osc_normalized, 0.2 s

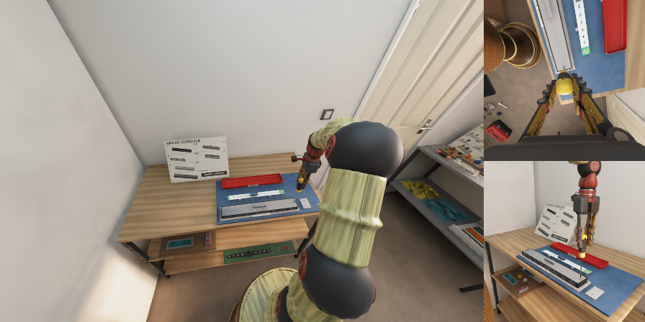R 453 -359 228, 0 1 -100, 90 -44 0, 30. Camera 54 156 901, 69 -28 -67, -38 -93 0

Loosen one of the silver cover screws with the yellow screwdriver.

[-0.010, 0.006, 0.005, -0.011, 0.004, -0.672, 0.99]
